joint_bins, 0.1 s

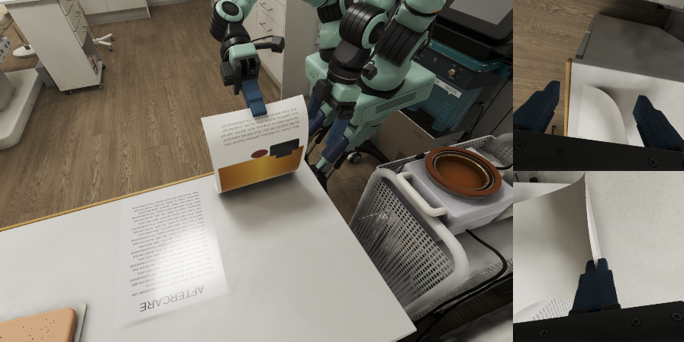R joints -31 60 18 53 26 40 14, 418 348 1005, 0 89 -45, 0 45 89, 2. L joints 27 -9 5 130 -17 34 -13, 251 328 906, 21 0 -98, 0 100 0, 94. Torso joints 283. Camera 553 759 1308, -20 -64 -74, -95 33 -3

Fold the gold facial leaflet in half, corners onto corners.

131 142 137 120 132 124 115 0 128 128 128 128 128 128 129 255 128
